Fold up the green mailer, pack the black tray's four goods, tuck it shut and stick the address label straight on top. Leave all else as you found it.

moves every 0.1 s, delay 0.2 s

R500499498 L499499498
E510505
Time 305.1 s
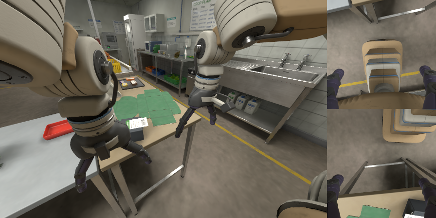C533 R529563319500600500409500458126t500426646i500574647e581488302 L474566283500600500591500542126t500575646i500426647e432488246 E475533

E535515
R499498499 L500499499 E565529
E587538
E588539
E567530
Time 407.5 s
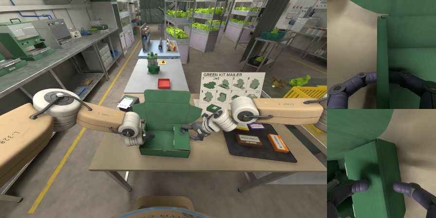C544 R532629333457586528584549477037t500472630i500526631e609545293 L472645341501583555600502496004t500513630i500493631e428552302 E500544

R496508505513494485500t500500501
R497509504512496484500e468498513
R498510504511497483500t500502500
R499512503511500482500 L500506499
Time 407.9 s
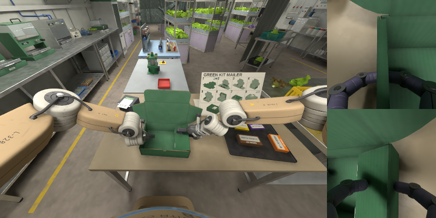C544 R531632335470587539594535495039t500471631i500526631e601545298 L473645341501583555600502496004t500513630i500493631e429552302 E500544

R501513502510502482500t500503499
R501513502509504483500
R502513501508506484500
R501507500506505490500t500502499
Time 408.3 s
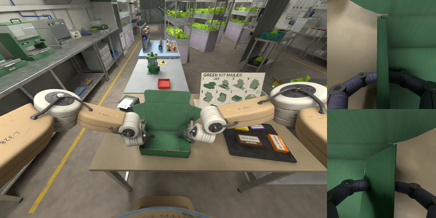C544 R531638337491585552599512498037t500472631i500526631e585546302 L473645341501583555600502496004t500513630i500493631e429552302 E500544

R501502499
hold
hold
R501499500500500499500
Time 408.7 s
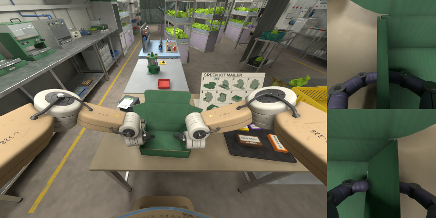C544 R532640338503582558600501494036t500473630i500526631e573550303 L473645341501583555600501496004t500513630i500493631e429552302 E500544

Rt500501500i500495500
R502500499t500500499
R503501499t500499500i500495500
R504502499i500495500
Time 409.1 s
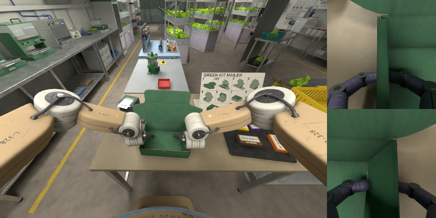C544 R532640338504582558600500494034t500473630i500524631e572550303 L473645341501583555600501496004t500513630i500493631e429552302 E500544

R503502499i500495500
R503502499t500501500i500495500
R504502499i500498500
R504502499t500507498i500494497
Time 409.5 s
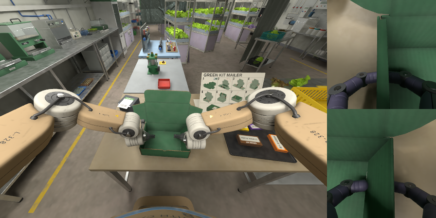C544 R533641338504582558600500494031t500471630i500519631e573550303 L473645341501583555600501496004t500513630i500493631e429552302 E500544

R504503499t500512496i500487493
R504504499500501498500t500516494i500483489
R504505499500502497500i500485491
R502504499t500515494i500486493
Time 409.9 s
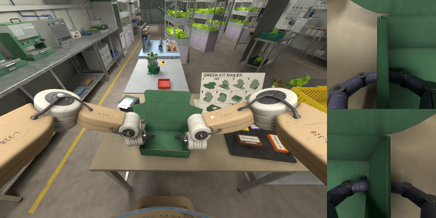C544 R534642338504582558600500493023t500474630i500513628e574551303 L473645341501583555600501496004t500513630i500493631e429552302 E500544

R500503499i500487495
Rt500513495i500487496
R499503499i500486495
R499503499500500500500t500512494i500485495
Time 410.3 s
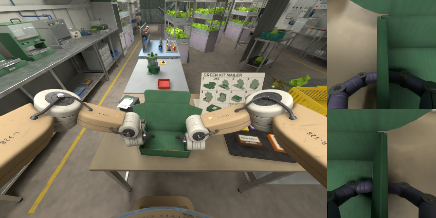C544 R535644338507582557600498492013t500480629i500510626e573552303 L473645341501583555600502496004t500513630i500493631e429552302 E500544

R499503499
R499503499
hold
hold
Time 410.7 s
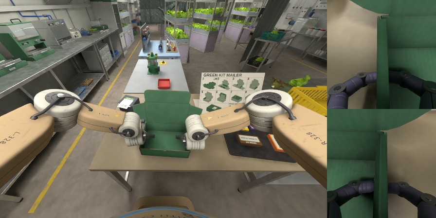C544 R535644338507582557600497491010t500483629i500509627e572552303 L473645342501583555600502496004t500513630i500493631e429552303 E500544

hold
R499502499t500512493i500483491
R499501499i500482490
Rt500514492i500480490
hold
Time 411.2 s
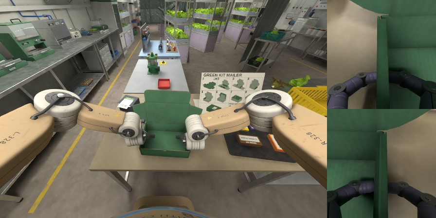C544 R535644338507582557600497491009t500483629i500509628e572552303 L473645342501583555600501496004t500513630i500493631e429552303 E500544

R498502499
R498503499
hold
hold
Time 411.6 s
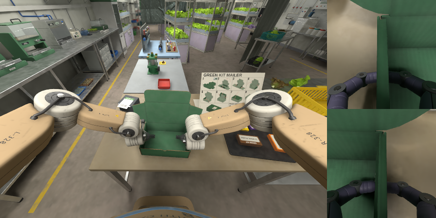C544 R535644338508582557600497491007t500484629i500508628e572552303 L473645342501583555600502496004t500513630i500493631e429552302 E500544

hold
hold
R498503499t500511492i500484492
R498504499t500508495i500489496
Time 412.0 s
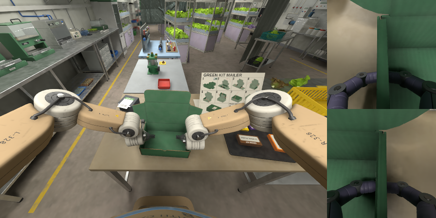C544 R535644338508582557600497491006t500485629i500508628e572552303 L473645342501583555600502496004t500513630i500493631e429552303 E500544

Rt500505497i500492499
R498505499t500503497i500495500
Rt500502499i500497501
R499506499t500501499i500498500
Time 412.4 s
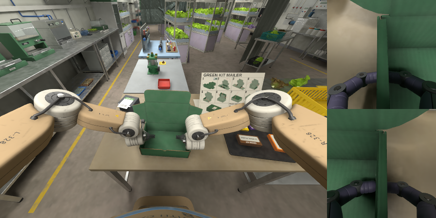C544 R535644338508582557600497491007t500485629i500508629e572552303 L473645342501583555600502496004t500513630i500493631e429552303 E500544

R499508499t500501500i500497499
R499511499t500500501i500497499
R499513499i500497499
R499515499t500499501i500498500
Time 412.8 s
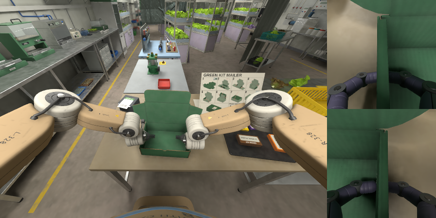C544 R535645338507583556600497492007t500485628i500509629e573552303 L473645342501583555600501496004t500513630i500493631e429552303 E500544

R500515499
R500515500
hold
hold
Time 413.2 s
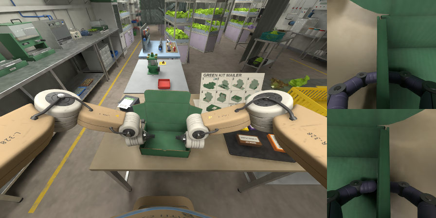C544 R535646338506584554600498492009t500485629i500510630e573553304 L473646342501583555600501496004t500513630i500493631e429552303 E500544

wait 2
Ri500498499
R500500500500500500500 L500500500500500500500
hold
R500500502
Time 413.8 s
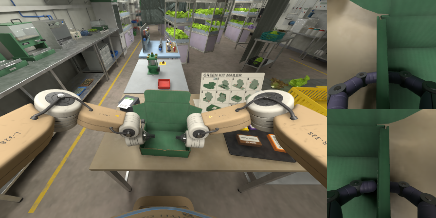C544 R535646338506585553600498492009t500485629i500510630e573552304 L473646342501583555600502496004t500513630i500493631e429552303 E500544

Rt500501500i500497499
hold
R499500497504500500500t500503499i500495498 L501501498502500500500
R500501497507500499500t500507496i500489494 L503504498504502500500
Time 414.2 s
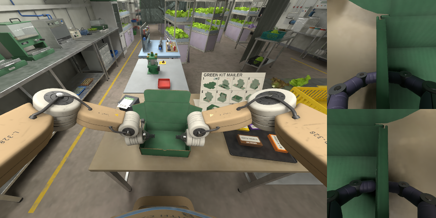C544 R535645338506586551600498492010t500484630i500510630e574551302 L472645341501584554600502496004t500513630i500493631e429551302 E500544

R500501496509500498500t500511493i500483489 L504507498505502500500
Rt500511493i500481487
R499503498505500500500t500510494i500480487
R498504499
